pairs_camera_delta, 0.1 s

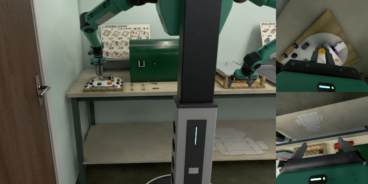R 595 -41 1453, 0 58 82, -100 2 -1, 110. L -291 -141 1864, 1 95 32, 75 -22 62, 24. Base. Camera 532, -1 -95 -32

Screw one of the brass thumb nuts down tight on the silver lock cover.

R: position x=+0 y=+0 z=+0 | L: position x=+0 y=+0 z=+0 rotation rx=+0.8 ry=+21.2 rz=+7.3 grip=+10 | base forward=+0 left=+0 turn_left=+0.0
